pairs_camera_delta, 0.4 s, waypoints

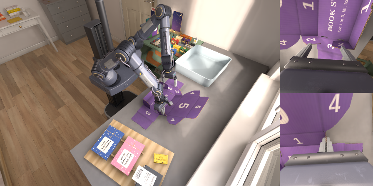R 172 144 1012, 26 73 63, -63 63 -46, 2. L 247 -79 1141, 24 72 65, -75 -29 60, 100. Base. Camera 953, -5 -63 -78

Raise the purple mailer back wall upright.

R: position x=-16 y=-13 z=+9 rotation rx=-10.7 ry=+10.2 rz=-8.4 grip=-2 | L: position x=+0 y=+2 z=+4 rotation rx=-0.6 ry=+0.3 rz=-0.5 grip=+1 | base forward=+0 left=+0 turn_left=+0.0
